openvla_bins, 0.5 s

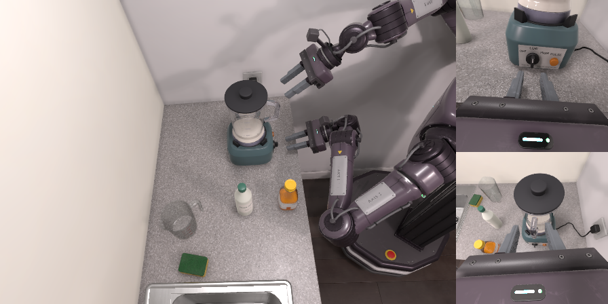R 171 -187 862, -68 46 57, -12 -84 53, 47. L 226 -32 1099, -88 25 39, -1 -85 53, 30. Camera 977, -10 -52 -85

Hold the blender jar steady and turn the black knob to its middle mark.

done
